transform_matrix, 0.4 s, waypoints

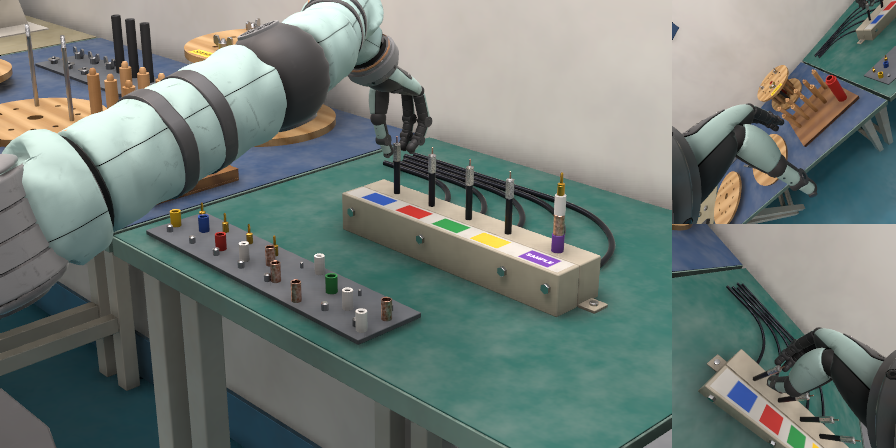R 728 -15 114, 0 0 -100, 100 -1 0, 17, tips 13 25 104, 18 54 106, 3 54 105. L 373 467 290, 0 0 -100, -100 0 0, 81, tips 13 10 103, 18 -89 104, 3 -90 105. Base. Camera -185 -946 544, 61 70 -38, 75 -66 -2
right matrix: 0.008 1.000 0.000 0.728 1.000 -0.008 -0.001 -0.015 -0.001 0.000 -1.000 0.114; gripper: 0.017; thumb: 0.013 0.025 0.104; index: 0.018 0.054 0.106; middle: 0.003 0.054 0.105
left matrix: 0.000 -1.000 -0.002 0.373 -1.000 0.000 -0.002 0.467 0.002 0.002 -1.000 0.290; gripper: 0.081; thumb: 0.013 0.010 0.103; index: 0.018 -0.089 0.104; middle: 0.003 -0.090 0.105
base: 0.000 0.000 0.000

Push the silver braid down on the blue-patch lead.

right matrix: 0.008 1.000 0.000 0.727 1.000 -0.008 -0.001 -0.016 -0.001 0.000 -1.000 0.116; gripper: 0.016; thumb: 0.012 0.025 0.104; index: 0.018 0.053 0.106; middle: 0.004 0.054 0.105
left matrix: 0.000 -1.000 -0.002 0.373 -1.000 0.000 -0.002 0.466 0.002 0.002 -1.000 0.290
